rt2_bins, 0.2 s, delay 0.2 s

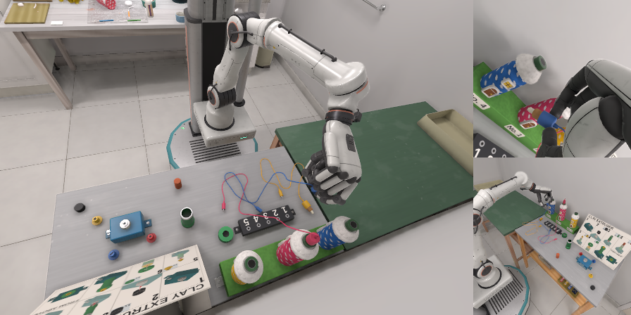R 716 36 202, 14 -44 -89, 98 -6 18, 8, tips 25 45 155, 25 84 157, 9 64 89, -14 61 79, -31 59 72. Base. Camera 860 -307 698, -50 30 -81, 34 93 13

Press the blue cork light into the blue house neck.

0 138 133 138 108 135 146 255 128 128 128 128 128 128 128 128 128 128 128 128 128 128 128 128 128 128
